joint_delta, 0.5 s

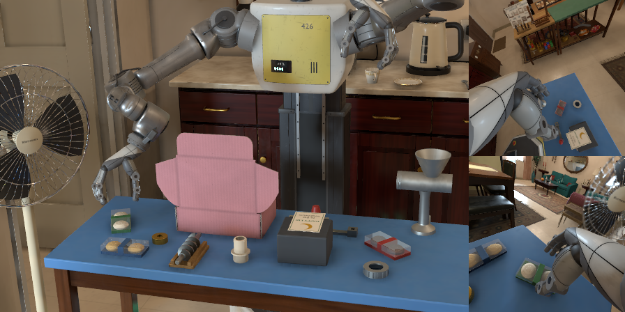R joints 40 52 -36 94 -155 86 -76, 701 -340 76, 30 16 -94, 46 -89 0, 70, tips 12 8 134, 25 94 135, 6 94 135, -11 94 131. L joints 103 64 -71 72 -97 115 -50, 670 308 477, 26 -25 -93, 17 -94 30, 70, tips 12 -8 134, 25 -94 135, 6 -94 135, -11 -95 131. Torso joints 718. Base. Camera 2389 619 854, -89 -33 -33, -33 94 -4

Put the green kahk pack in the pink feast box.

R512476436437478442533501t500501500i500500500m500499500r500499500 L513396286359584502506501t500500500i500500500m500500500r500500500 B500500500
